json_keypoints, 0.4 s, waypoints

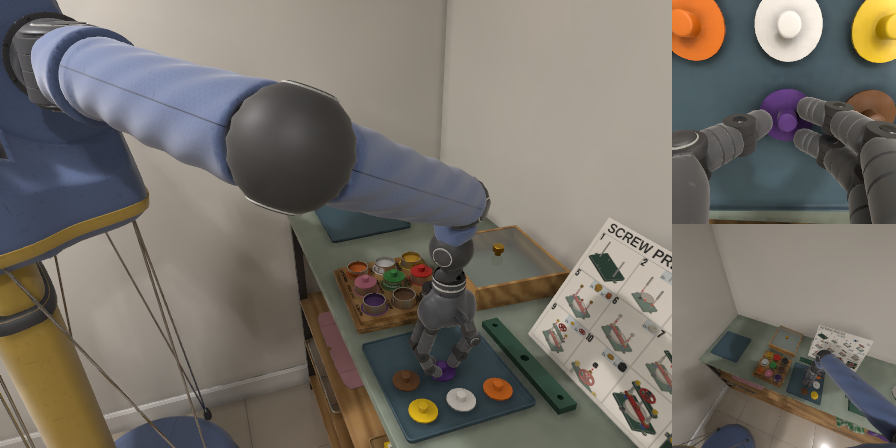R 489 -713 37, 0 0 -100, -90 43 0, 20, tips 0 -22 177, 15 21 178, -15 20 178. Camera -100 -1161 749, 53 70 -47, 77 -63 -6
{"arm": {"points": [489.8, -713.8, 156.9, 507.3, -722.1, 36.9, 471.5, -704.8, 37.0], "thumb": [0.0, -21.9, 176.7], "index": [15.2, 20.6, 178.4], "middle": [-15.2, 20.2, 178.1]}}

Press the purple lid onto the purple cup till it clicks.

{"arm": {"points": [489.2, -713.8, 154.8, 507.1, -722.2, 34.8, 471.1, -704.8, 34.9], "thumb": [0.0, -21.8, 176.8], "index": [15.2, 20.8, 178.5], "middle": [-15.2, 20.0, 178.1]}}
